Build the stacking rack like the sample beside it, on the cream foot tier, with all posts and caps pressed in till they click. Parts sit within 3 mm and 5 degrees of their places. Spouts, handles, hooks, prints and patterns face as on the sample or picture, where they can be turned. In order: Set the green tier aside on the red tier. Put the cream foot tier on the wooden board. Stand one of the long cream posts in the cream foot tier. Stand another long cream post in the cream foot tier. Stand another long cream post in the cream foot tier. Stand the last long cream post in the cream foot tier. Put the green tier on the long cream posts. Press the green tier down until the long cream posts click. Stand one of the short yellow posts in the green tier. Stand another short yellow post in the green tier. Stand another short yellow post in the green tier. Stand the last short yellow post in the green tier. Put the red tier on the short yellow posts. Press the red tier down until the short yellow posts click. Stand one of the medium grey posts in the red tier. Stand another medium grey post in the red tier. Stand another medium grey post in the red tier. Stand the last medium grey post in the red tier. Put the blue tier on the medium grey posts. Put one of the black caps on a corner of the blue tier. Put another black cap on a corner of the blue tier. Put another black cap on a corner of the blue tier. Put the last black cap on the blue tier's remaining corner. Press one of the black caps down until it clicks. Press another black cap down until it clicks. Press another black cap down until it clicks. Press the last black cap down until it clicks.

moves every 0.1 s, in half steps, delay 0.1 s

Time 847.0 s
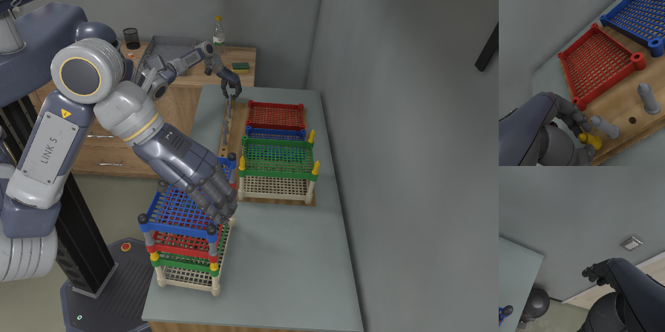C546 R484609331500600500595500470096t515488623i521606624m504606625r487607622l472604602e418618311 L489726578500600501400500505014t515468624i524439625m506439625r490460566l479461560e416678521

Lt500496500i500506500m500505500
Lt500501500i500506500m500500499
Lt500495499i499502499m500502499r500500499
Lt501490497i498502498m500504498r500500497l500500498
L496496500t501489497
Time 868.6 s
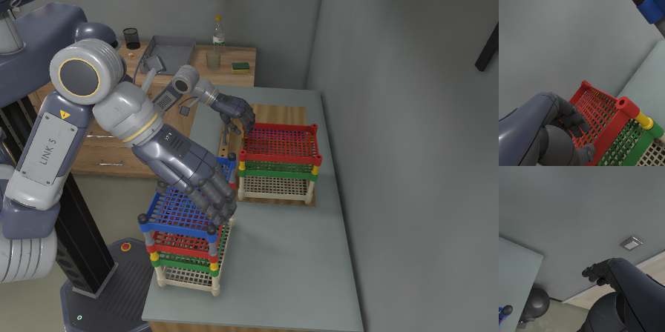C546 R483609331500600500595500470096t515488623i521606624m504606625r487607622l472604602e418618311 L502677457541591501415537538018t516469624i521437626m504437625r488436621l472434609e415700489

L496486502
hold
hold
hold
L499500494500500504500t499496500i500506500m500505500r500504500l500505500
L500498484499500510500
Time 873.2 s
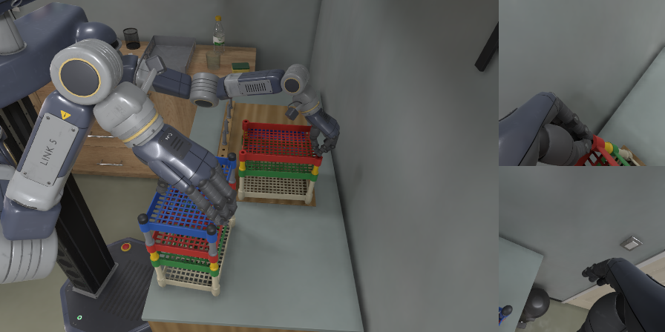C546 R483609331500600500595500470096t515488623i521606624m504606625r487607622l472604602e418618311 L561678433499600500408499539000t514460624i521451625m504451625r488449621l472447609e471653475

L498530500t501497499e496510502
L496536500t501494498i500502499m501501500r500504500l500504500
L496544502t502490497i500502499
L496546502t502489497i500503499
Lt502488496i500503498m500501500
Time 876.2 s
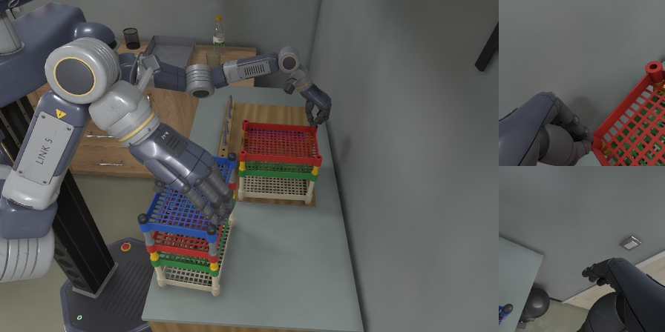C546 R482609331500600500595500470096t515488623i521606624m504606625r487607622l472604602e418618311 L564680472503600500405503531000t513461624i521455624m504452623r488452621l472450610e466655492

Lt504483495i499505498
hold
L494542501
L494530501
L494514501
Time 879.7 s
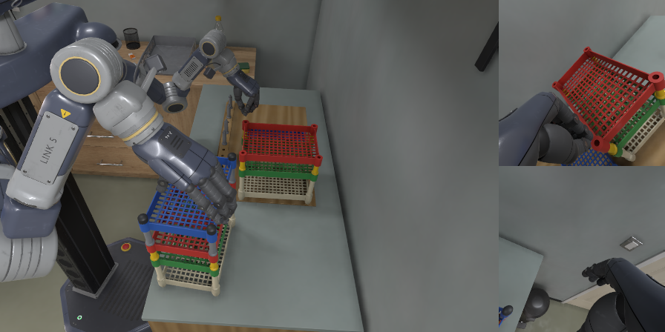C546 R483609331500600500595500470096t515488623i521606624m504606625r487607622l472604602e418618311 L504672475500600500405500531000t513458624i521451625m503450625r488450621l473447609e438681506

L500498500t503493498i500502499m501502499
Lt503491497i500503499
Lt503496499i500501500m500501500
Lt502499500i500498501
Lt502498499i500499500
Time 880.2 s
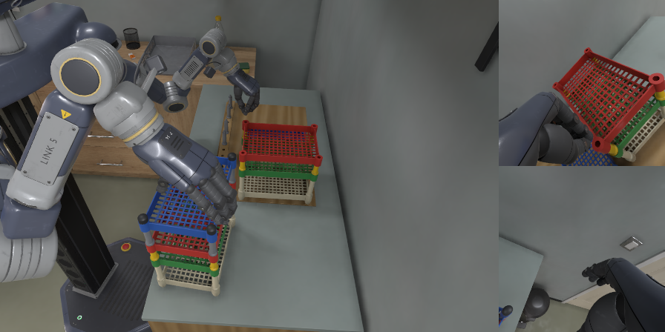C546 R484609331500600500595500470096t515488623i521606624m504606625r487607622l472604602e418618311 L504671475500600500405500531000t513458624i521451625m504449626r488450621l473447609e438681506

Lm500501499
hold
hold
Lt502496499
hold
hold
Lt501497499
Li501498500
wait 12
Lt501498499
hold
hold
Lt501497499i501497501
Lt501502500i502490502m500499500
Lt500517503i503472504m500488503r501507493l501502498
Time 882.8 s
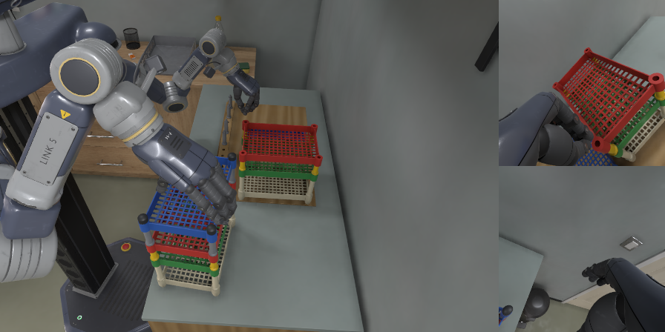C546 R483609331500600500595500470096t515488623i521606624m504606625r487607622l472604602e418618311 L504671475500600500405500531000t513459624i522452625m504450625r488450621l473447609e438681506

Lt498535503i504456502m499467504r503516474l507513487
Lt501544500i503453498m502457502r503513456l509518467
Lt502536497i500468496m503462498r501501456l505509458
Lt502521496r499494474l500500468
Lt501511497i499492497m501487497r499496491l499496484
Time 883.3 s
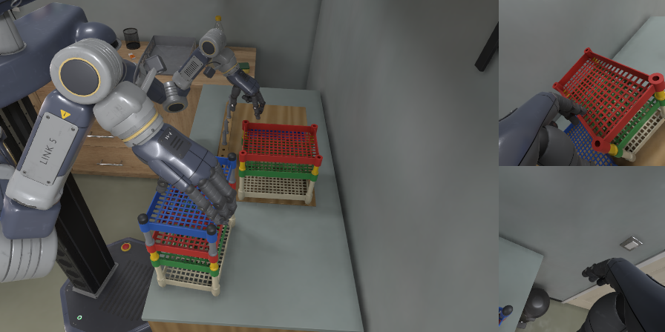C546 R483609331500600500595500470096t515488623i521606624m504606625r487607622l472604602e418618311 L504671475500600500405500531073t513497626i526405628m505412629r491466583l481463586e438681506

Lr499499497l500498495
Lt500502499l500500497
Li499499500
Lt501499501i499501501
Lt501495502i499504502m500502500
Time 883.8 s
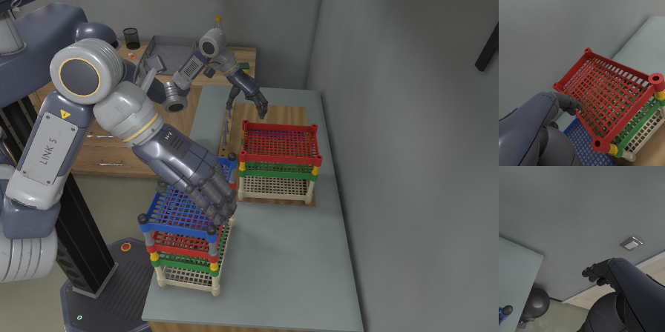C546 R483609331500600500595500470096t515488623i521606624m504606625r487607622l472604602e418618311 L504671475500600500405500531096t514513622i525393624m506394625r490460566l479461560e438681506

L493502509500502500500t500483502i500515502m500510500
L486504520500508500500i500511501m500512500
L472510539500516500500i500510500m500512500
L460518560500524500500t500491499i500508499m500512500e452514521
L450522578500532500500t500488500i500510500m500512500e434506541
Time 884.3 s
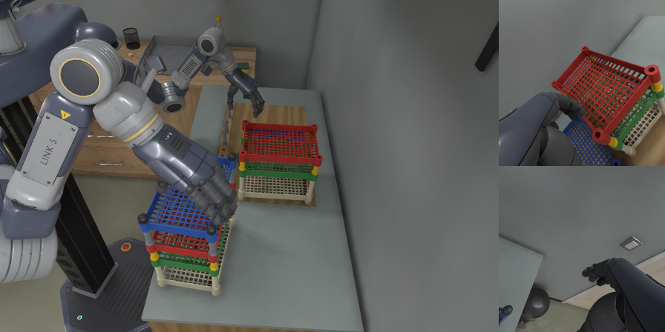C546 R484609331500600500595500470096t515488623i521606624m504606625r487607622l472604602e418618311 L501673480500600500407500537075t515496625i524407626m506406625r490460566l479461560e435682508

L444524584500534500500t500486500i500511500m500512500e432500541
L446526580500534500500t500488500i500512500m500512500e444504524
L453530569500532500500t500491500i500512500m500512500e459506510
L467538552500524500500t500501500i500501500m500501500
L479546532502512502500t501495499i500503499m500503499r500499499l500500499
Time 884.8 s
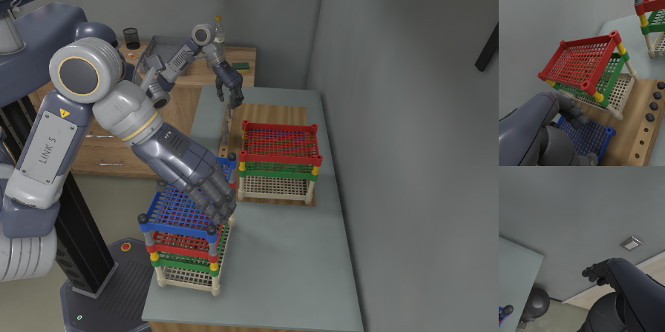C546 R483609331500600500595500470096t515488623i521606624m504606625r487607622l472604602e418618311 L489679499500600500421500561042t515481624i524423626m506423625r490460566l479461560e418685515

L488564515502506502500t500498500i500504500m500503500r501500500
L493586507t500497499i500504499m500504499
L496594502t500501500i500501500m500500501r500500501
L498590500t500498500i500501500m500501500
L498570500t500501500i500499500m500500501l500500501
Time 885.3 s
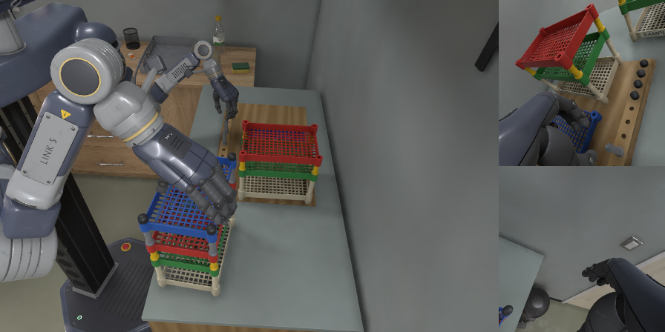C546 R483609331500600500595500470096t515488623i521606624m504606625r487607622l472604602e418618311 L485700506500600500427500568033t515477624i524429625m506429625r490460566l479461559e410693506

L496546498t500498500i500501500m500502499
L498522500t500501500m500501500e489504493
L498506500
hold
hold
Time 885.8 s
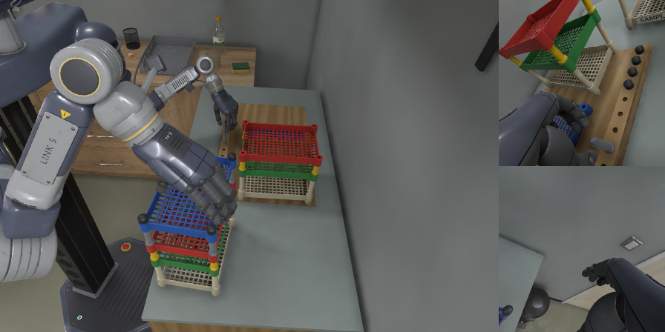C546 R483609331500600500595500470096t515488623i521606624m504606625r487607622l472604602e418618311 L485712506500600500427499568032t515476624i524429625m506430625r490460566l478461560e406696501

hold
hold
L498498498
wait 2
L498508500t500499500i500501500m500502500
L498520500t500496500i500504500m500505500
L496530500m500505500
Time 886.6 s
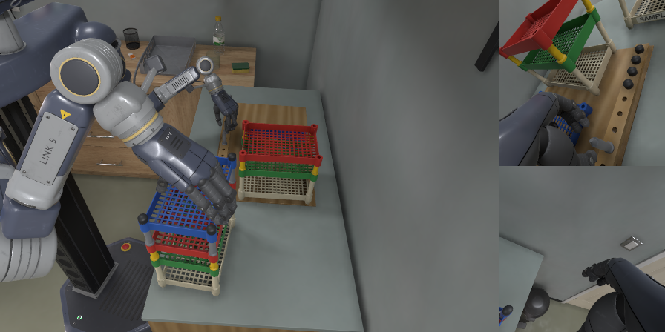C546 R483609331500600500595500470096t515488623i521606624m504606625r487607622l472604602e418618311 L485713506500600501427499568031t515477624i524430625m506431625r490460566l478461560e406696500

L496534498t500496500i500504500m500505500
L498530500t500497500i500504500m500505500
L498522500t500497500i500504500m500505500
L498512500t500497500i500504500m500505500
Lt500497500i500504500m500505500
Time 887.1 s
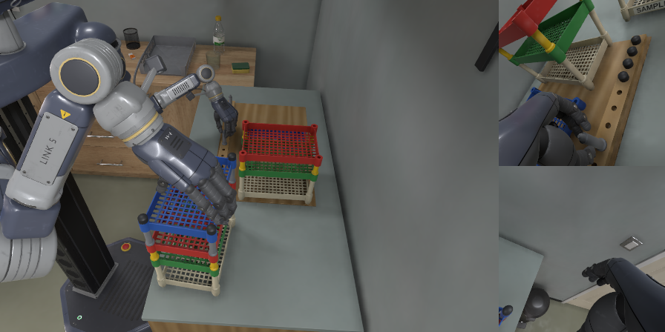C546 R483609331500600500595500470096t515488623i521606624m504606625r487607622l472604602e418618311 L485721506500600500427500568019t515471624i524436625m506439625r490460566l478461560e404698497

Lt500496500i500504500m500505500
Li500504500m500506500
Lt500499500i500505500m500503499
Lt500501500i500505500m500500499
L498496500i500505500
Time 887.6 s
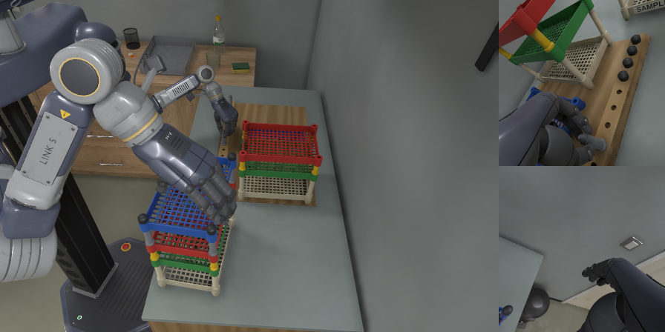C546 R483609331500600500595500470096t515488623i521606624m504606625r487607622l472604602e418618311 L485721506500600500427500568010t515469625i524443625m506445626r490460566l478461560e404698496

L498484500t500496499i499500499m500503499
L498468500t501490498i499501499m500505499r500500498l501500498
L498440500t501491498r500500497l501500497
L498414498t501491498i499503499
L498398498t500492498i499504499m499505498r500500497l501500497e525468552
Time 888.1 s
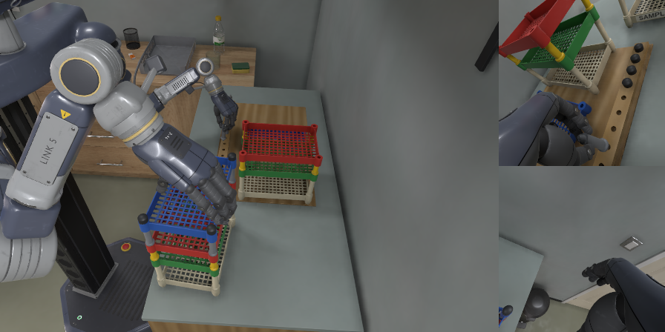C546 R483609331500600500595500470096t515488623i521606624m504606625r487607622l472604602e418618311 L485711506500600501427499568009t516468624i524443625m507445626r490460564l479461558e406697499

L498392498r500500497e530460559
L500390498i499505498m499505497l501499498
L503390494t500490497m500505497r500500497l500500498
L514394484t501489497i499505498m500505497l500500498e539432564
L527400473498498500500r500499497l500500498e530414575
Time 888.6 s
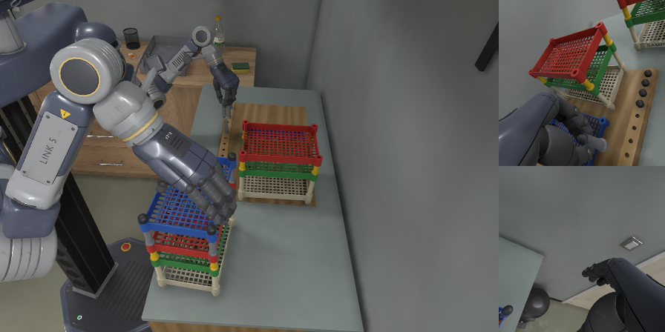C546 R483609331500600500595500470096t515488623i521606624m504606625r487607622l472604602e418618311 L486681505500600501427500568008t515468624i523444625m506446625r490460560l479461554e415686514

L540414458498490500500l500499498e533412563
L555430444500482498500r500499498e550430533
L566450435500478498500e565450505
L573466428498476500500e573462488
L575478424498476500500t500489497r499499499l500499499e574466478
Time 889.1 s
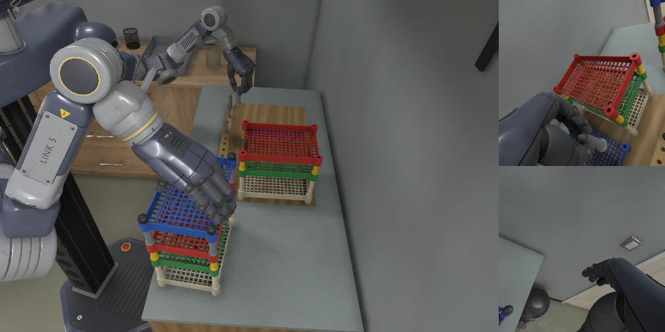C546 R483609331500600500595500470096t515488623i521606624m504606625r487607622l472604602e418618311 L501662491500600500418500558008t515467624i523444625m506446625r490459557l479460552e428665527

L575482424500478498500e573468470
L575484426500478498500e573466464
L575484426500478498500r500498499l500499500e572464458
L575484424500478498500e571462450
L575484424500480498500
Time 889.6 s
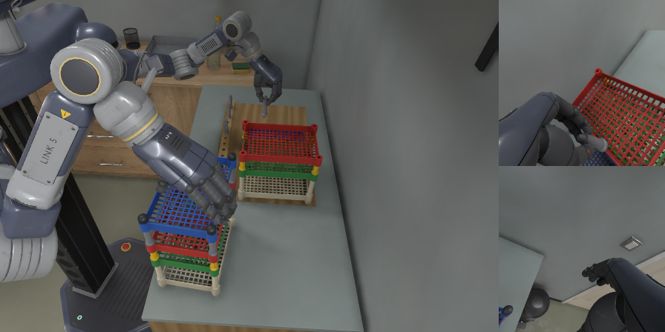C546 R483609331500600500595500470096t515488623i521606624m504606625r487607622l472604602e418618311 L521658473499600500409499541008t515467624i523444625m506446625r490458556l478459551e448655519

L577486426500480498500
L577486426502478498500
L575486426502476498500
L573488428500474498500
L564492437500474498500
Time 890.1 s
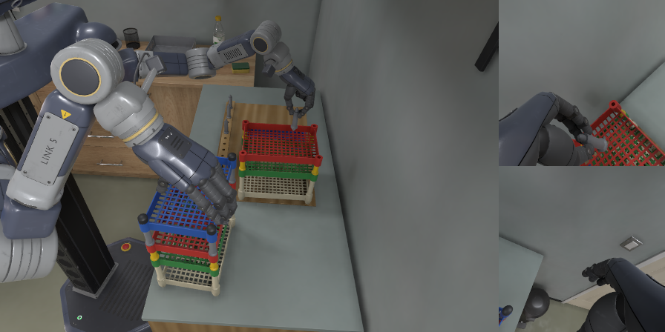C546 R484609331500600500595500470096t515488623i521606624m504606625r487607622l472604602e418618311 L545654450500600500402500519008t515467624i523444625m506446625r490457556l478458551e466644501

L553498448500476498500
L551510450500484498500
L549522453
L533530468
L515528486
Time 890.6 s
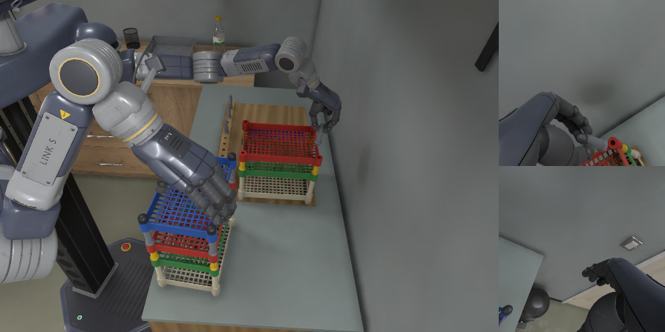C546 R483609331500600500595500470096t515488623i521606624m504606625r487607622l472604602e418618311 L560656435500600500400500505008t515467624i523443625m506446625r490457556l478458551e474636480

L504518500
hold
hold
L496500500
L496500500
hold
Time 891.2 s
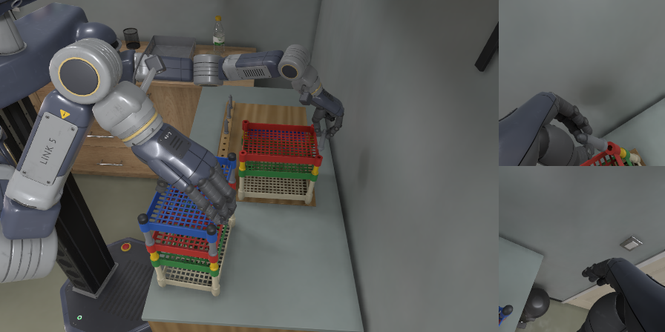C546 R483609331500600500595500470096t515488623i521606624m504606625r487607622l472604602e418618311 L562659434501600500400501505008t515467624i523444625m506446625r490457556l478458551e474637478

L498506502
L498518504
L498528504
L498532502
L498530502
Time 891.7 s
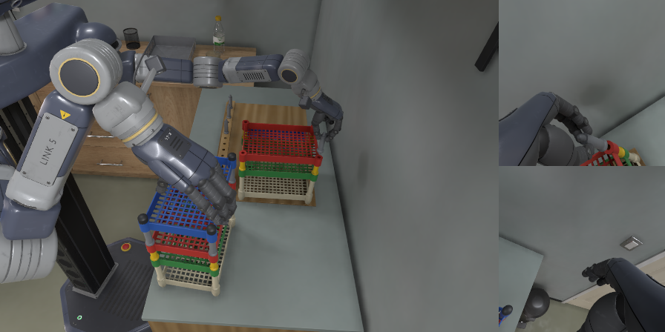C546 R483609331500600500595500470096t515488623i521606624m504606625r487607622l472604602e418618311 L562662434501600500400501505008t515467624i523444625m506446625r490457556l478458551e474639478

L498524502
L496514500
hold
hold
hold
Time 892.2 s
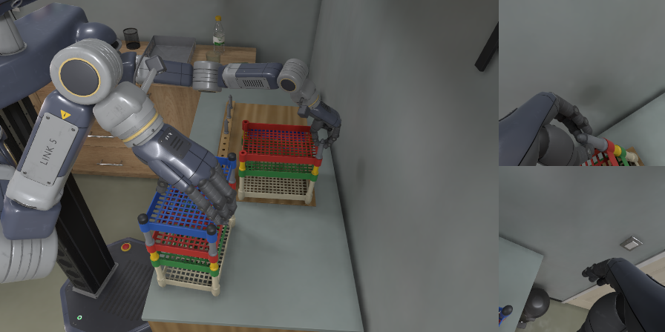C546 R483609331500600500595500470096t515488623i521606624m504606625r487607622l472604602e418618311 L562669434501600500400501505008t515467624i523444625m506446625r490457556l478458551e473643479

hold
hold
hold
L496498502
hold
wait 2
